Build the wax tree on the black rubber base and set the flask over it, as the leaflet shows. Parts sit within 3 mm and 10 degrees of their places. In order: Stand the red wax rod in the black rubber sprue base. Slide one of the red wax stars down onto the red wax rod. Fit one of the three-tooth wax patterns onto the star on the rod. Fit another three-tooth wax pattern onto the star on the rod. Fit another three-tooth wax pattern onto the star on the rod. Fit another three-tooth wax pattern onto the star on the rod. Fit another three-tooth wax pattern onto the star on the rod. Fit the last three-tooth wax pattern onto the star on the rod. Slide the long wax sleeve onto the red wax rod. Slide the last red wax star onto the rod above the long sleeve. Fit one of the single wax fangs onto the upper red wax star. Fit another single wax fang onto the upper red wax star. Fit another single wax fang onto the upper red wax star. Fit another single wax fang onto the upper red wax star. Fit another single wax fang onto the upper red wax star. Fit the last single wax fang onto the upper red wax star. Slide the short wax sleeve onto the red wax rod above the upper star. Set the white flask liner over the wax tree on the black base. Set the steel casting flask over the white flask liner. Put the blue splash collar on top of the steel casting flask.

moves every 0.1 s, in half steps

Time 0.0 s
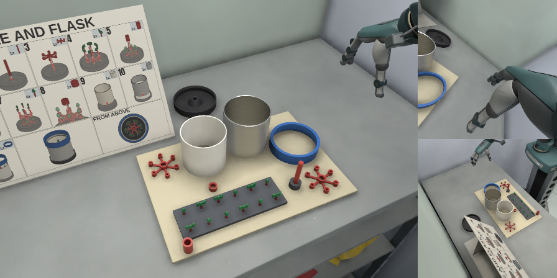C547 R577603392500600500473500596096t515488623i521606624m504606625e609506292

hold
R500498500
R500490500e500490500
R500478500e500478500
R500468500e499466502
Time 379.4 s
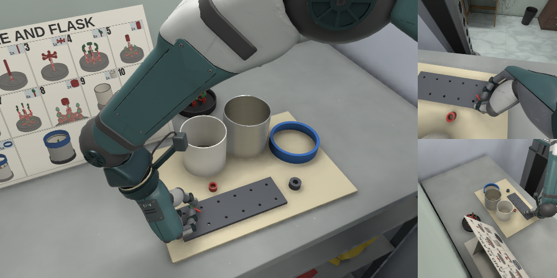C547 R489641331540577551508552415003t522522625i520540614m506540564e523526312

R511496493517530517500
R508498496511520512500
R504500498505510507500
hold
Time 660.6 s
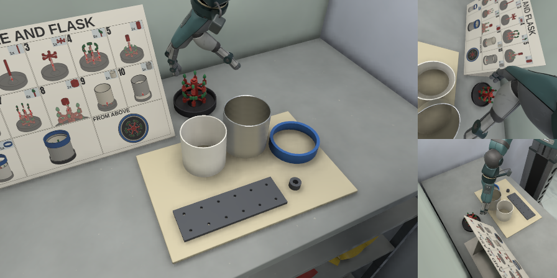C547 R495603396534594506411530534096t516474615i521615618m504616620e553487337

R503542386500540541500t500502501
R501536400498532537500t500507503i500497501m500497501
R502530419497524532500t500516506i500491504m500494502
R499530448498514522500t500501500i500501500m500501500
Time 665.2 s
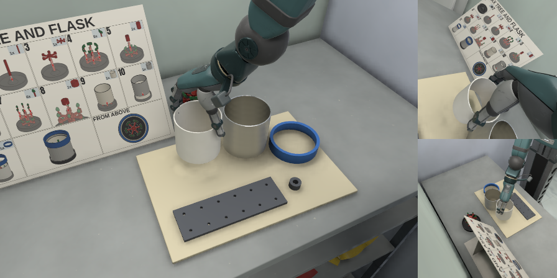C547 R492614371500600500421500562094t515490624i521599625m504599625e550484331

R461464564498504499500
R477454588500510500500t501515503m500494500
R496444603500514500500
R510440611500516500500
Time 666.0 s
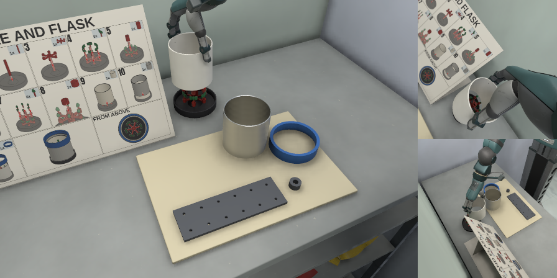C547 R487597413501600498434502575092t516491624i521598625m504599625e555489342

R502508567500506500500
R503520541502504501500
R503522518502502501500
hold
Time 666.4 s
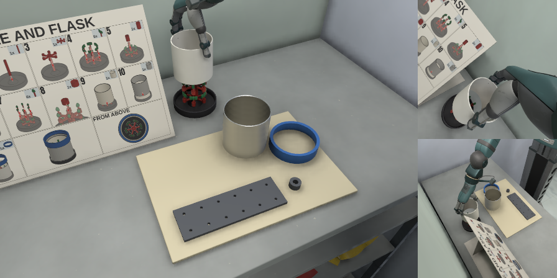C547 R488601420501600499436502577092t516491624i521598625m504599625e555496346

R502502501
hold
hold
R500506500
R500512500
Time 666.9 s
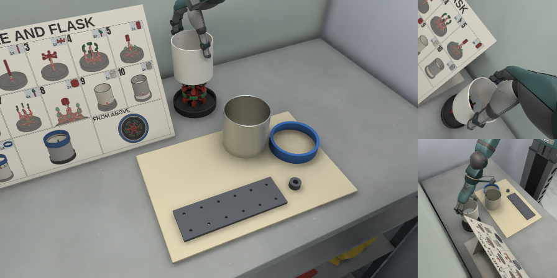C547 R488601420501600499436502576092t516491624i521598625m504599625e555497347

R500520500502498501500
R500528500
R501544498500500500500
R500556500
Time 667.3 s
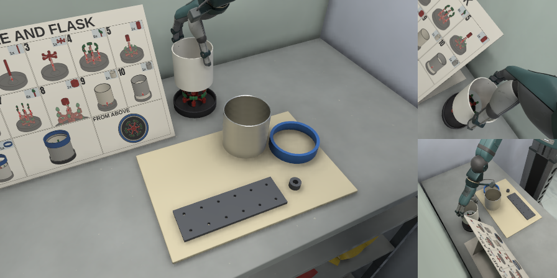C547 R488607420501600500435501576092t516491624i521598625m504599625e554500348

R500564500t500512503i499489502
R500562500
R501552498
R501538498
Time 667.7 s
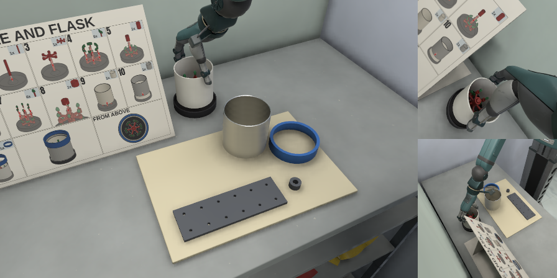C547 R488620420501600499435501576094t515489623i521598625m504598625e552509350

R500524500
R500514500
R500506500
hold
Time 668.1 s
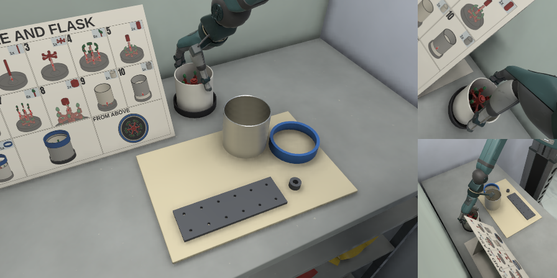C547 R488624420501600499435501576094t515489623i521598625m504598625e551512351

hold
Rt500507502i500495501m500497500
Rt501500500i500499500m500499500
Rt500498499i500502500m500502500
Rt500496499i500502501m500505500
Rt500491495i500512497m500513497
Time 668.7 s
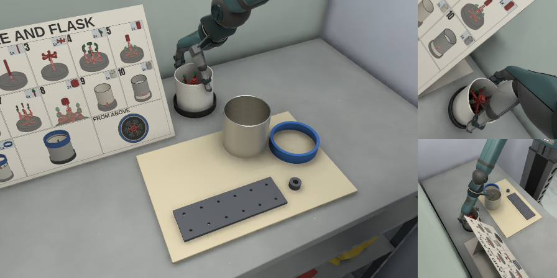C547 R488624420501600499435501576096t516487623i521601625m504600625e551512351

Ri500513495
Rt500498499i500509496
hold
R500492500
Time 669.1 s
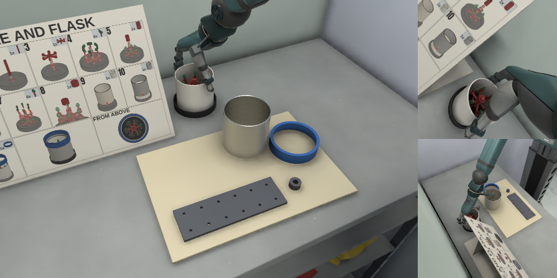C547 R488624420501600499435501576096t515481620i521609623m504611622e551512351

R500478500
R500466500
R501462498
R500468500
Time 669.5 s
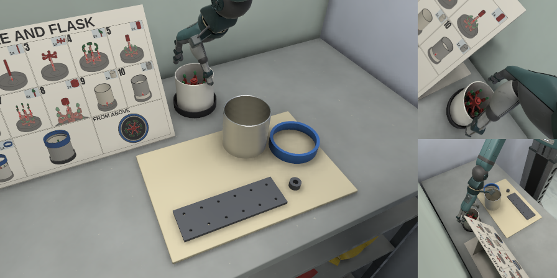C547 R488618420501600500435501576096t515483621i521609623m504612622e552507350

R500484500
hold
hold
R507488495t500496497i500506496m500504498
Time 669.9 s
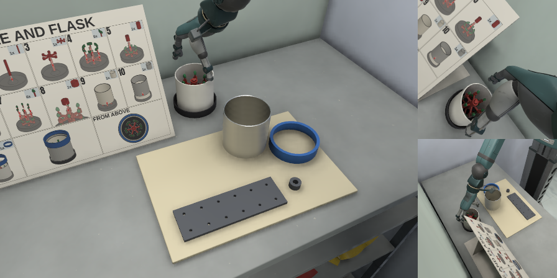C547 R488616420501600500435501576096t515483621i521609623m504612622e552506350

R514476486t500490494i500515490m500514490
R528480469498500499500t500486492i500515490
R542492452t501490493i500512491
R556498435497502497500t499495496i500505495
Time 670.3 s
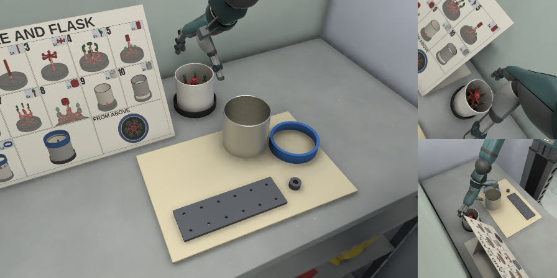C547 R493612414501600499435501576096t516470613i521623614m504625613e554497347

R563498423494502498500t499498498
R570498415
R572498412495500496500
R568496414494498495500
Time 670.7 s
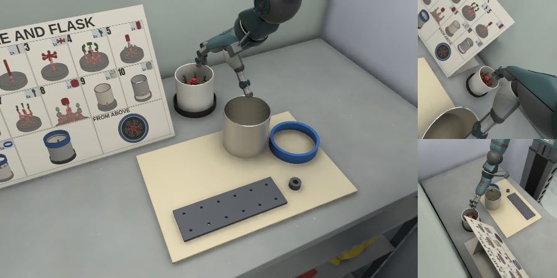C547 R507612397502600497436504577096t515468612i521625612m504626612e559485341

R562494421
R552496434497498497500
R542502446497498497500
R525514466
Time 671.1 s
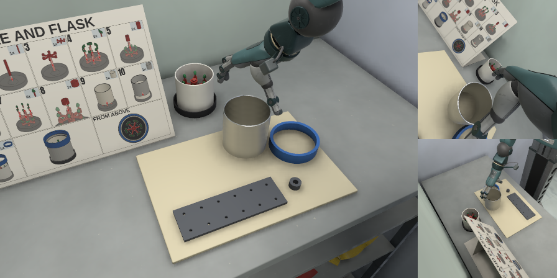C547 R518611382504600495435507576096t515468612i521625612m504626612e563477336

R514522483497498497500
R505516494
R501506498
R500500500500500500500
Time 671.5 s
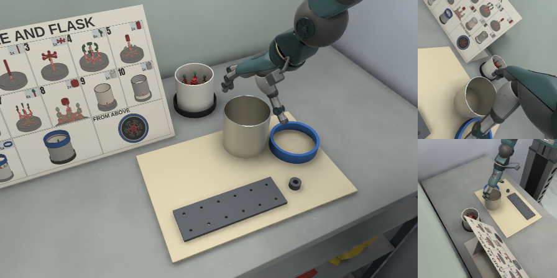C547 R520614380505600494435508575096t515468612i521625612m504626612e562479337

hold
R500502500
R500512500
R500522500
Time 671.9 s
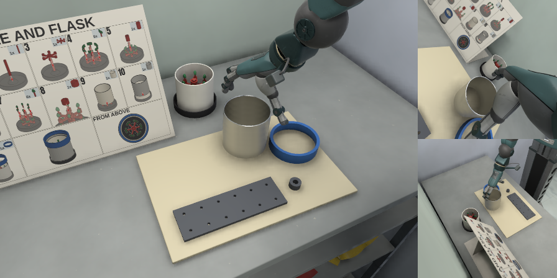C547 R520615380505600494435508575096t515468612i521625612m504626612e561479338

R499528502
R500528500
R500524500
R500518500
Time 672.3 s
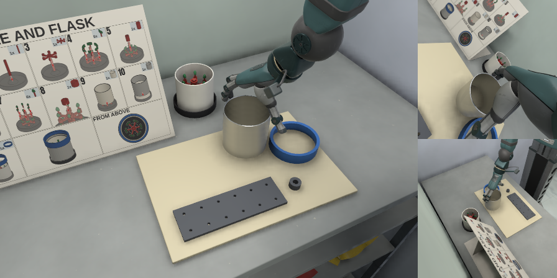C547 R520621380506600494435508575096t515468612i521625612m504626612e559484340

R500510500
hold
hold
hold
Rt500507505i500488509m501488509
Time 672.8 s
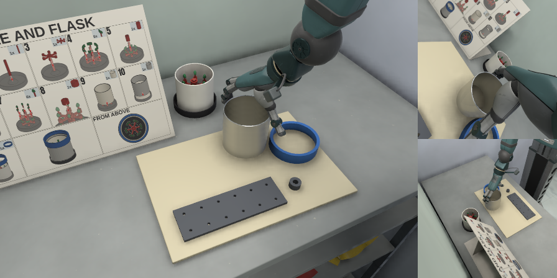C547 R520622380505600494435508575096t515468612i521625612m504626612e559485341

Rt500513508
Ri500487509m500488509
Ri500500499m500493504
Rt501503501m500502498
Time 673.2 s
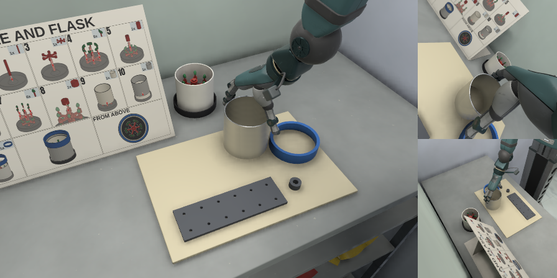C547 R520622380505600494435507576096t515480619i521617619m504613622e559484341

Rt501502501
Rt500505503
Rt500507503
Rt500512504
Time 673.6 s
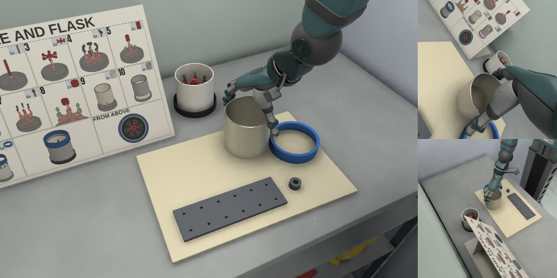C547 R520622380505600494435508575096t515485622i521620616m504617619e559485341

Rt500504501i500497501m500498500
Rt500511503i500491504m500495502
Rt500504501i500489507m500489506
Ri500496504m500495504
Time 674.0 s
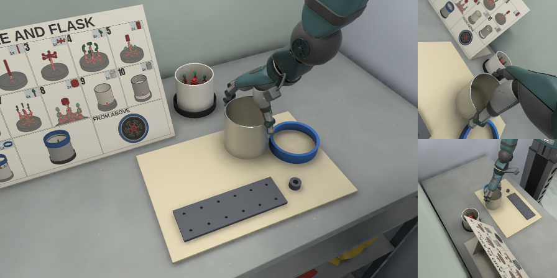C547 R520622380505600494435508576096t515495625i521615618m504613621e559485341

Rt500497499i500501499m500501499
Rt500508501i500494500m500499498
Rt501522502i499486503m500493500
Rt501528502i499483505m500490502
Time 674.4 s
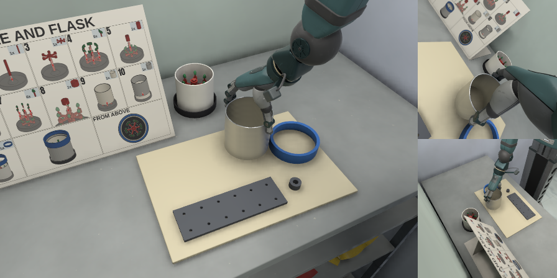C547 R520622380505600494435508576096t515499625i521612619m504612621e559485341

hold
Rt501528502i499479507m500485504
hold
hold
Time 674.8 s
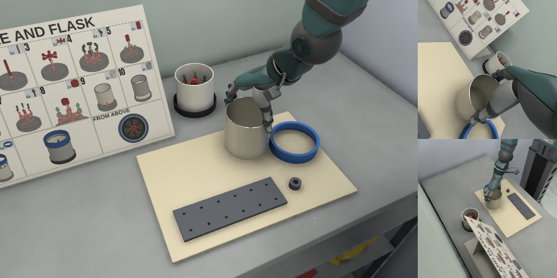C547 R520622380505600494435508575096t514497625i521611620m504610623e559484341

Rt502531501m501487502
hold
R503502500
R501496498
R501490498
R500482500
R502476501
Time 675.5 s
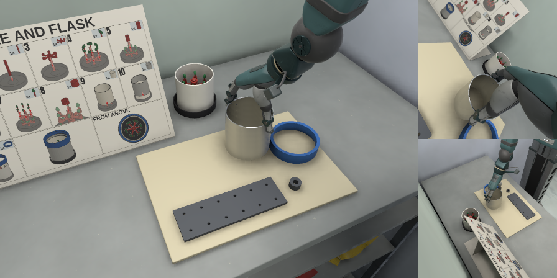C547 R520621380506600494435508575096t515498626i521611621m504610623e559483340

R500472503
R500476500
R500482500
hold
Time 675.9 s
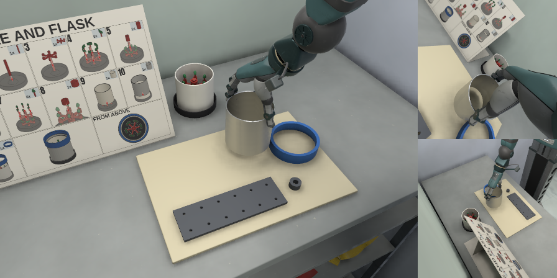C547 R520617380506600494435508575096t516498626i521611621m504610623e561480338

hold
hold
R496478505
R491460511502500501500
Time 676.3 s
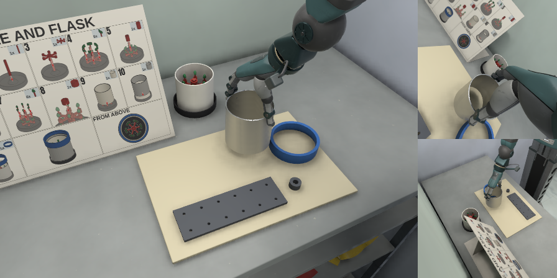C547 R520615380506600494435508575096t516497626i521611621m504610623e561479338

R480448525t500532501i499481505m501488502
R467444540502500501500
R454432553503500503500
R447424562
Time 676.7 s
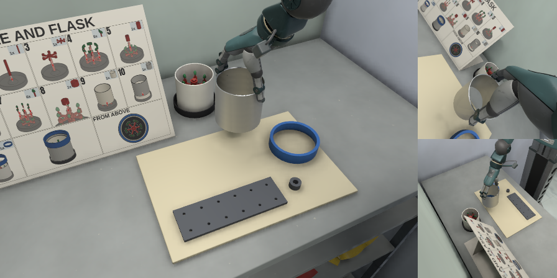C547 R513604388505600495435507576096t515497626i521611621m504610623e564475335

R439430571503500503500
R434442580503500503500
R432464586
R435480586
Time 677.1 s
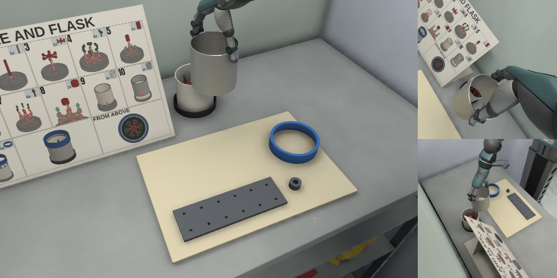C547 R500593404504600496435506576096t515498626i521611621m504610623e562479338

R445492577500502500500
R457500563
R473510540
R485518521
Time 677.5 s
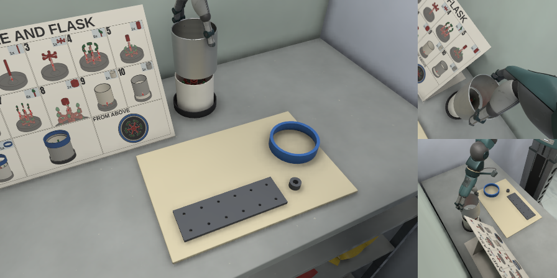C547 R490594418505600495436507576096t515498626i521611621m504610623e557490344

R495512506
hold
hold
hold
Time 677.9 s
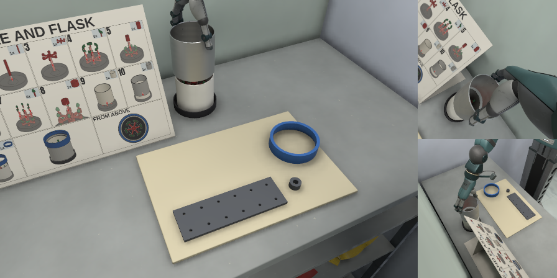C547 R490596419504600496435506576096t515498626i521611621m504610623e556492345

hold
R500496500
R500500500
R501506498
R501510498501498498500
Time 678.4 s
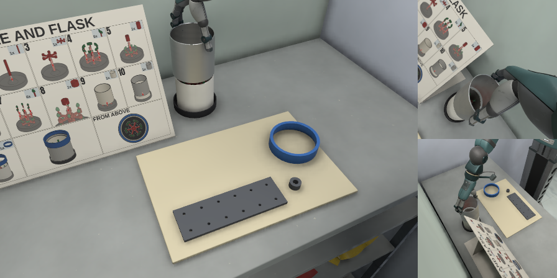C547 R490597419504600496435506576096t515498626i521611621m504610623e556493345

R501510498
R501510498
R501512498
R500524500t500533501i499482505m501489501
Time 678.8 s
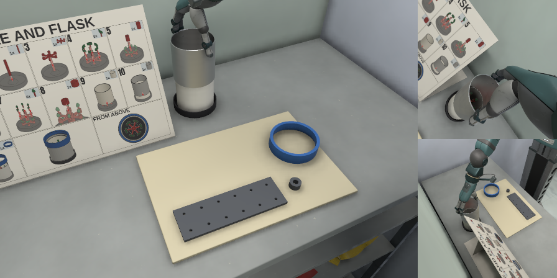C547 R490601418505600496435506576096t515498626i521611621m504610623e555495346

R499540502
R499552502
R500556500
R500550500
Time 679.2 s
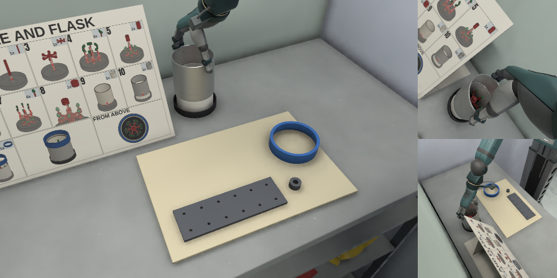C547 R489613419505600496435507575096t515498626i521611620m504611623e553502348

R500538500
R500526500
R501516498
R501510498
